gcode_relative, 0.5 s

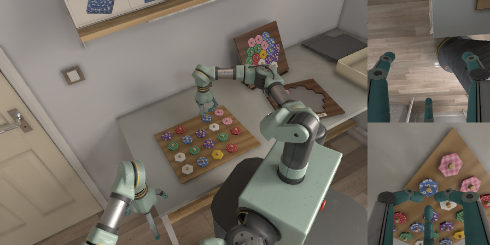R 565 -347 860, 0 0 -100, -97 25 0, 24, tips 0 -20 132, 18 10 133, -18 10 133. L 375 253 959, 0 0 -100, 0 -100 0, 142, tips 0 82 147, 71 -41 147, -71 -41 147. Base. Camera -57 435 1781, 51 -50 -70, -78 -61 -14

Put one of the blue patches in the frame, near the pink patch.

T1 G91 G1 X0.1 Y-0.5 Z-16.3 A0.0 B0.0 C0.0 S25.1
